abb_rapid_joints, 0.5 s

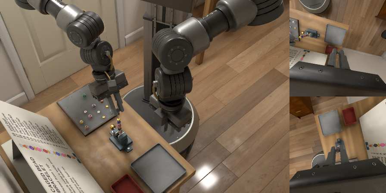R joints 91 2 -100 84 -58 -6 -70, 555 87 199, 19 36 -91, 88 -47 0, 15. L joints 112 26 -122 79 -71 24 118, 610 281 277, 0 -1 -100, 40 92 -1, 11. Torso joints 831. Base. Camera 1091 430 1045, -57 -26 -78, -41 91 0
T_ROB_R: MoveAbsJ [91.2,1.6,-100.0,84.4,-57.7,-6.2,-70.0], vmax, fine, tool0;
T_ROB_R: g_MoveTo 14.7;
T_ROB_L: MoveAbsJ [111.8,25.7,-122.2,79.2,-71.3,23.5,118.2], vmax, fine, tool0;
T_ROB_L: g_MoveTo 10.5;
Set_torso [831.1];
Set_base [0.0,0.0,0.0];

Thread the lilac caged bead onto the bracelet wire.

T_ROB_R: MoveAbsJ [87.3,1.2,-102.2,82.3,-54.5,-8.7,-72.8], vmax, fine, tool0;
T_ROB_R: g_MoveTo 9.6;
T_ROB_L: g_MoveTo 0.4;
